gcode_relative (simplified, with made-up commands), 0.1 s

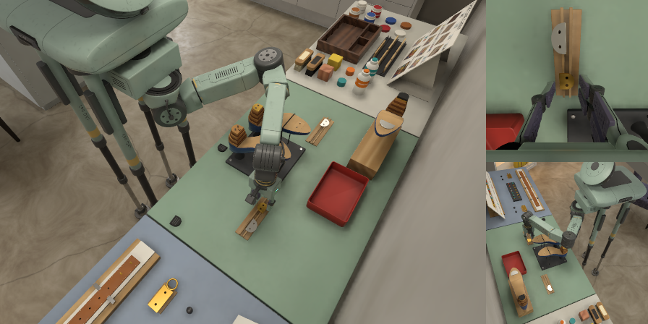R 640 -37 853, 0 0 -100, -100 1 0, 42. Base. Camera 856 -452 1732, -34 47 -82, 82 58 0

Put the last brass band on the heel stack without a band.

G91 G1 X-0.1 Y0.3 Z-5.8
